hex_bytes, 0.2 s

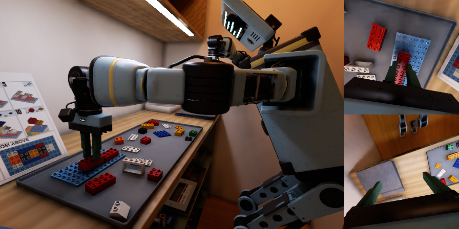R 243 0 1101, 1 100 0, -46 0 -89, 110. L -215 234 463, 1 100 -1, -93 1 37, 25. Camera 1125, 1 22 98, 100 -6 0

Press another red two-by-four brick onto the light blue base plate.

8007FF8008008008000007FF801800800800800DEF
